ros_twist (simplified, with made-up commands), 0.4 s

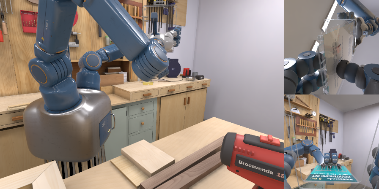R 434 -158 461, 4 92 40, 100 -4 -2, 106, tips 0 -62 116, 15 67 117, -16 67 116. L 443 13 406, -3 -86 51, -2 -51 -86, 11, tips 0 18 107, 15 -16 109, -15 -16 109. Camera 456 -774 403, -11 96 -25, 99 12 2

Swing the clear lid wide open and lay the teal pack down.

right_twist: {linear: {x: 0.000, y: -0.030, z: -0.035}, angular: {x: 0.72, y: -0.02, z: -0.01}}
right_gripper: {position: 0.091}
right_thumb: {thumb_x: 0.000, thumb_y: 0.000, thumb_z: 0.000}
right_index: {index_x: 0.000, index_y: 0.000, index_z: 0.000}
right_middle: {middle_x: 0.000, middle_y: 0.000, middle_z: 0.000}
left_twist: {linear: {x: 0.000, y: 0.000, z: 0.000}, angular: {x: 0.00, y: 0.00, z: 0.00}}
left_gripper: {position: 0.010}
left_thumb: {thumb_x: 0.000, thumb_y: -0.004, thumb_z: -0.001}
left_index: {index_x: 0.000, index_y: 0.000, index_z: 0.000}
left_middle: {middle_x: 0.000, middle_y: 0.000, middle_z: 0.000}
